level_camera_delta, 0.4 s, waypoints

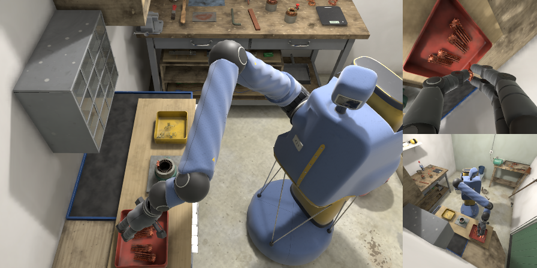R -224 994 382, -46 89 0, -69 -36 -62, 0, tips 0 -11 176, 15 11 178, -15 11 177. Camera 1143, 0 79 61, 100 0 0

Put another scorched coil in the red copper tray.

R500505500499500500500t500528484i500477488m500478489
